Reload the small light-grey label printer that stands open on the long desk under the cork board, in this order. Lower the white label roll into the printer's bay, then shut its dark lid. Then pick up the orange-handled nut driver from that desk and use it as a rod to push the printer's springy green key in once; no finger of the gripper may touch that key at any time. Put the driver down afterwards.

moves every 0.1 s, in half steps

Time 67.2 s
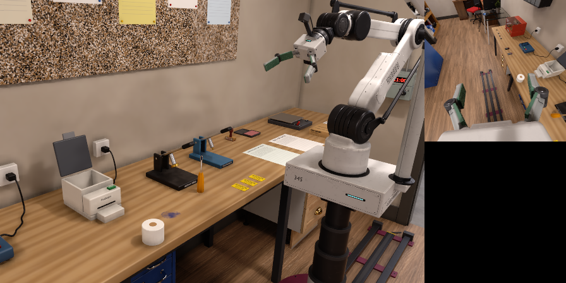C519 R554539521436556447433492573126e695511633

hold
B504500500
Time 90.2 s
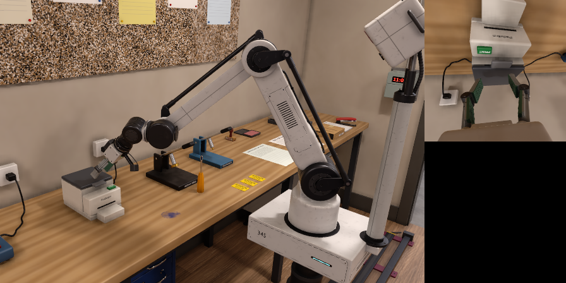C519 R402646574441576526460500408068e540530545

R642514537503540500500
R644520541503542500500
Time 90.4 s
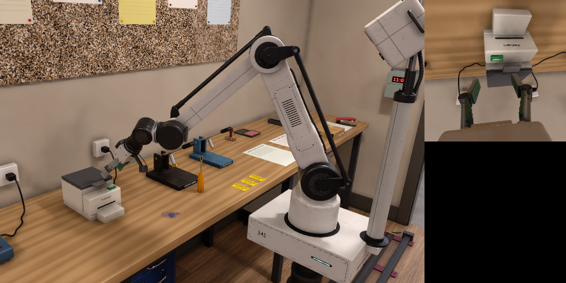C519 R413647576444576532451500413072e546527544

R645522543501542501500
R645522543500542500500
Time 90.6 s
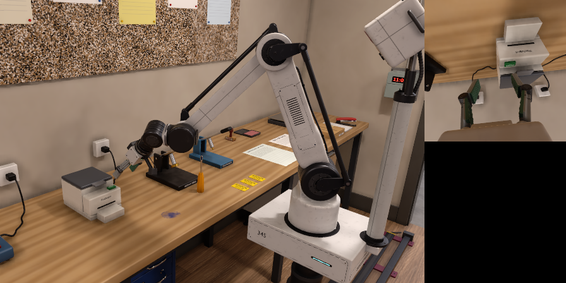C519 R424649579447576538442500419072e550525544

R645522543501544499500
R648522543501544499500
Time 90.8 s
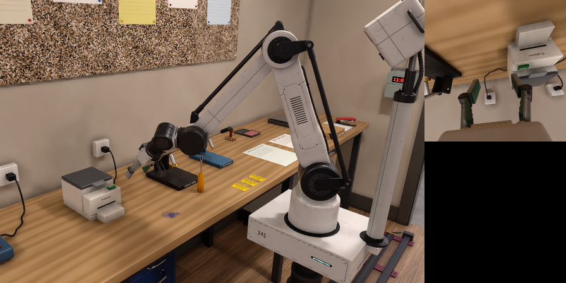C519 R435650583451576544433500426072e555523543

R648524543503544500500
R648524543503544500500
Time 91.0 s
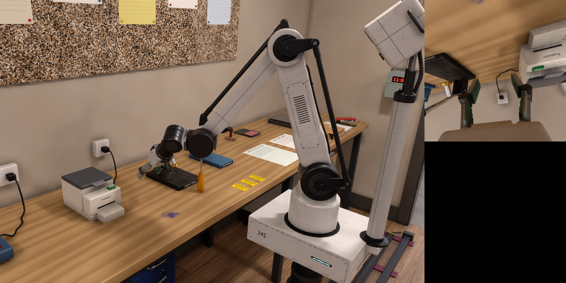C519 R447652586457576549425500434072e559522543

R646524541503544500500
R646522541501544499500
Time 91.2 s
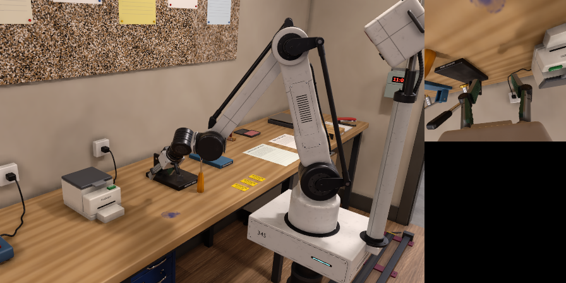C519 R458654589462575554418500442072e562521543

R648522543500544500500
R646522541500542500500
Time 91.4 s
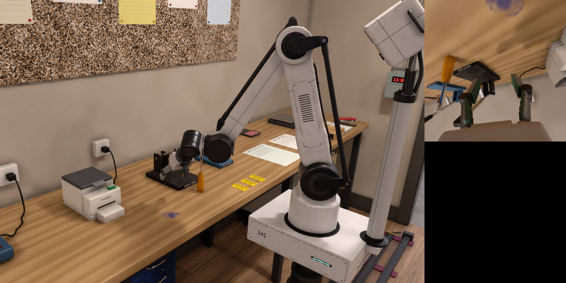C519 R469655592468575558412500452072e565520543

R642522540500542500500
R633522538501540499500
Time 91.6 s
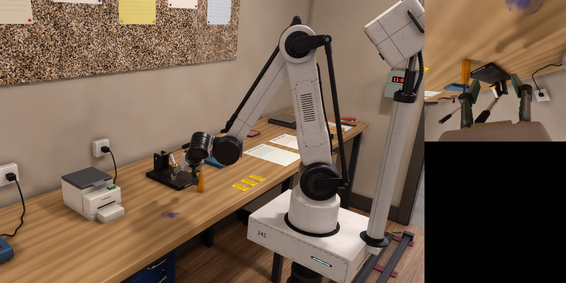C519 R480657595474575561408500462072e567519543

R615518531501534499500
R593516525501528499500
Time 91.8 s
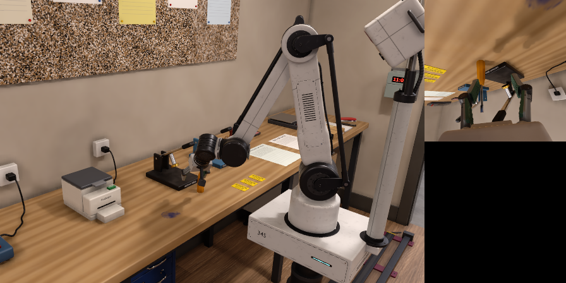C519 R490659597480575564404500471072e569519544

R565510518501520499500
R540506512
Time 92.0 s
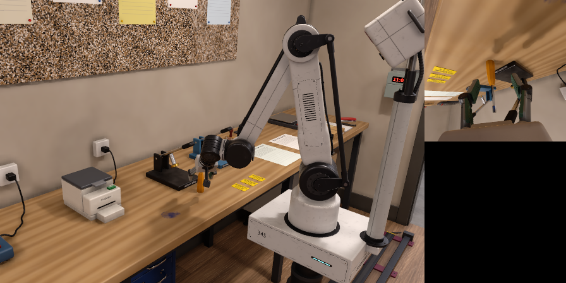C519 R496660599484575565403500477072e570518544

hold
hold
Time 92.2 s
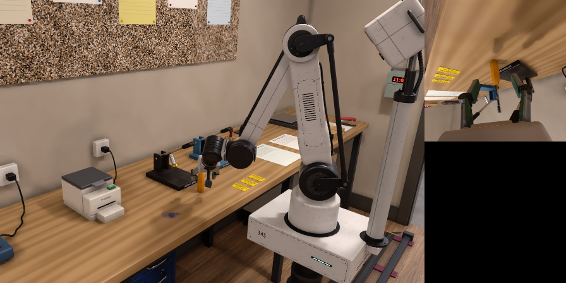C519 R498660600486574565402500479072e570518544

hold
hold
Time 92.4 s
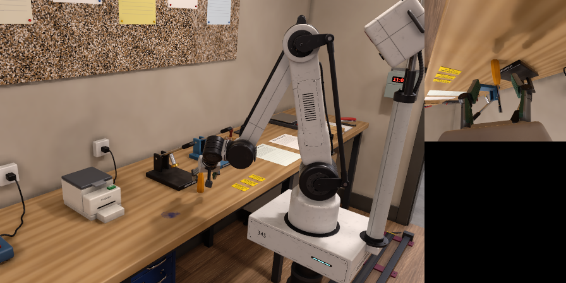C519 R498660600486574565402500479072e570518544

R498512517
R496522534
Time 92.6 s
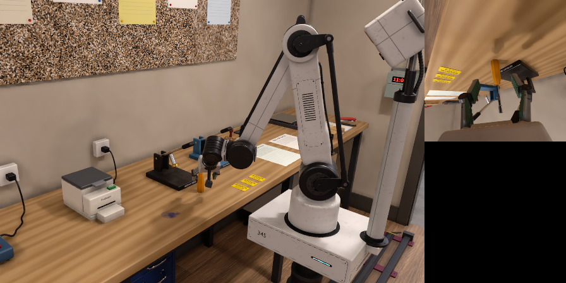C519 R498661601486574565402500479072e569519544

R491534551
R490538561
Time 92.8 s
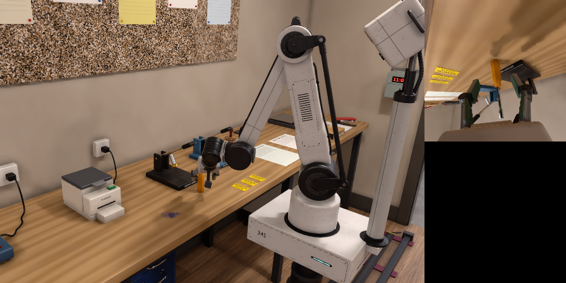C519 R498663605486574565402500479072e565520546

R489540566
R489540566
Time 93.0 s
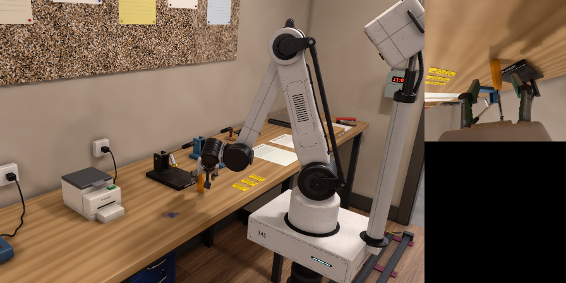C519 R497666609487574565402500479072e560522550

R490534556
R492526541
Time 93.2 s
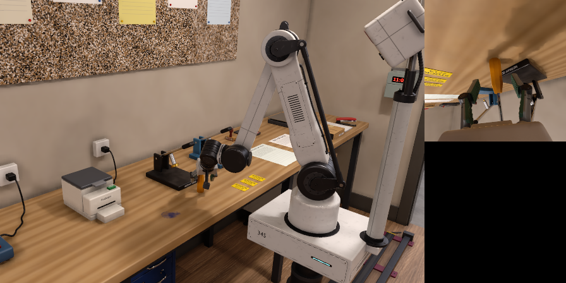C519 R496669614486574565402500479072e556524553

R496514526
hold
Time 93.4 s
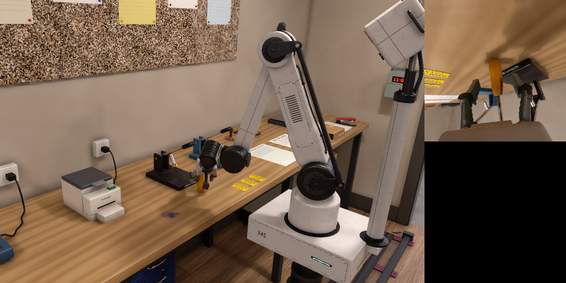C519 R496670616486574565402500479072e554525555

hold
R500502500500502500460
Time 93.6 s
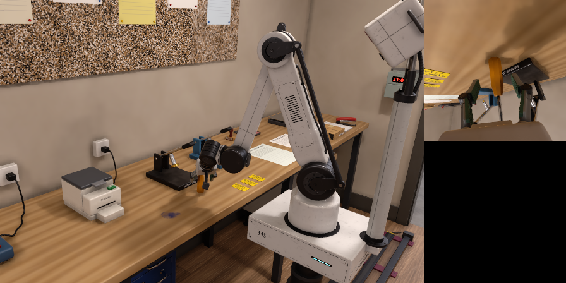C519 R496670617486574565402500479072e554525555

R500502500500502500460
R500500500500500500460
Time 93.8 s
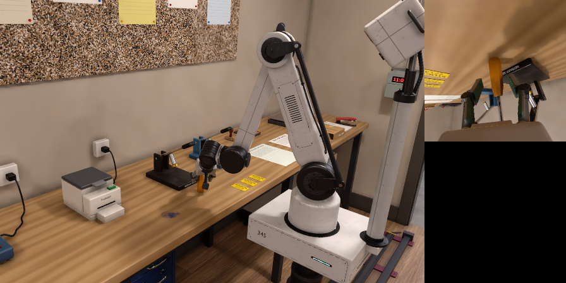C519 R496671617487574565402500480053e553525556

R500500500500500500460
R500500500500500500460
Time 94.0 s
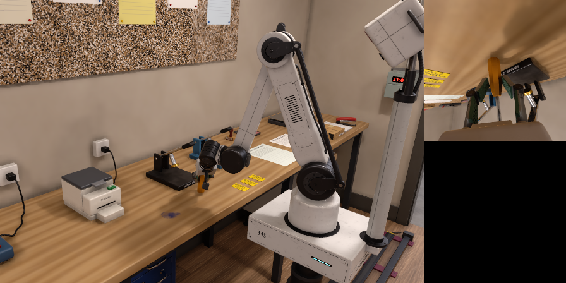C519 R496671617487574565402500480032e553525556

R500500500500500500468
hold
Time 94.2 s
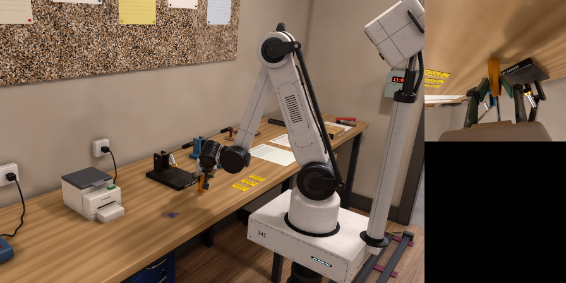C519 R496671617487574566402500480029e553525556

hold
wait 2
R500476500
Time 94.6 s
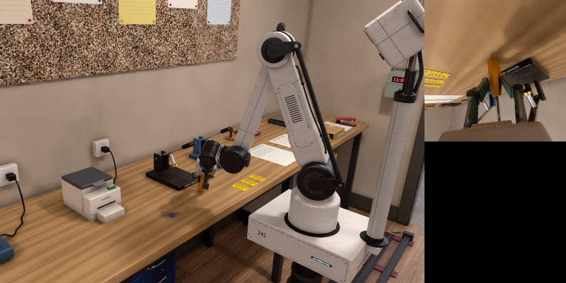C519 R496670617487574565402500480029e553525556

R494452497
R469430480500492500500
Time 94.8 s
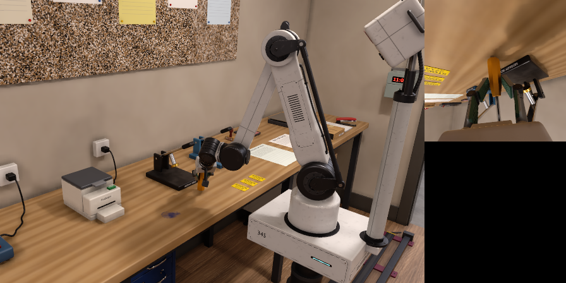C519 R495667616487575565402501480029e557524554

R436424461500482500500
R404434442501474501500
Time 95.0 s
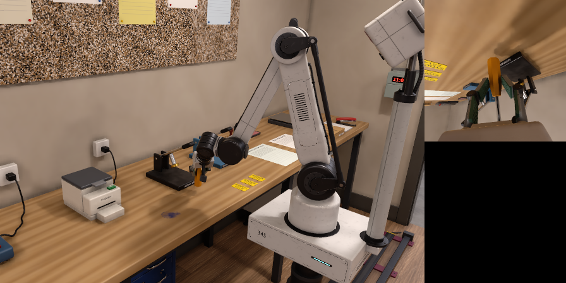C519 R490661613484575564403501475029e563521551

R383446432501468501500
R373456425501466501500
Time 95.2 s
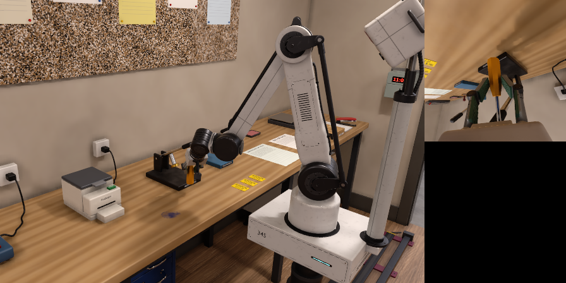C519 R484657610480575564405501470029e565520548

R367460423499464501500
R367462420499462501500
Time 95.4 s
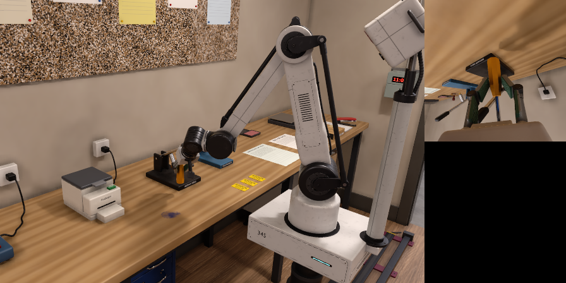C519 R471654603473575561409501459029e565520546

R367464420499462501500
R367464420500462503500
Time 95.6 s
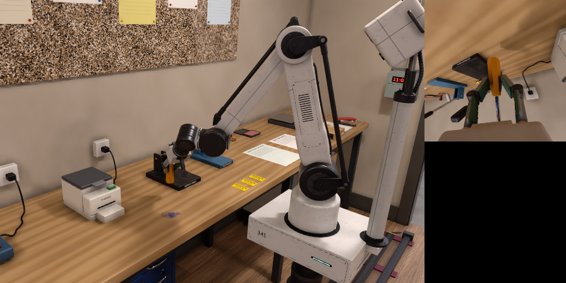C519 R464651598469575559412501452029e565520545

R365464420500464503500
R365464420499464501500
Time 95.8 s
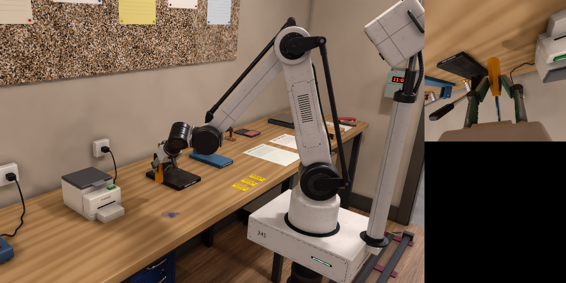C519 R451648591462575555418501443029e563520543

R365462420500464500500
R367462420500462500500
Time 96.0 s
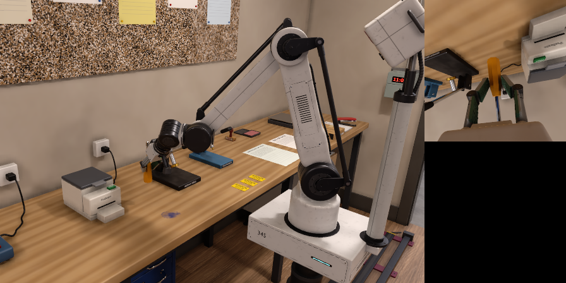C519 R441645585458575551424501435029e560521542

R367464420500462503500
R375468427500464503500
